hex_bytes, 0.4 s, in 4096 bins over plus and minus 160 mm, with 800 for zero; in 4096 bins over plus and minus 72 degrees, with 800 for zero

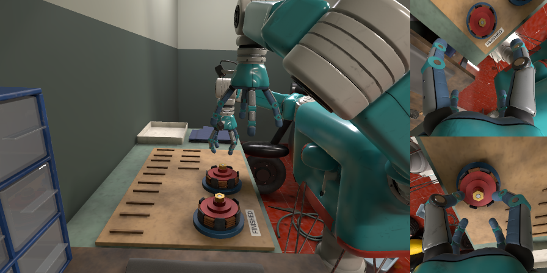R 74 303 812, 0 100 -1, -52 1 86, 66, tips 0 -40 123, 39 0 123, 0 39 123, -39 0 123. L 96 131 525, 0 100 0, 3 0 100, 126, tips 0 73 123, 73 0 123, 0 -73 123, -73 0 123. Base. Camera 1223, 1 31 95, 100 -2 0

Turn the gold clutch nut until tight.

8067FC5A5800800800727800800800800800800800800800800800800800800800800800800000800800800800800800800800800800800800800800800
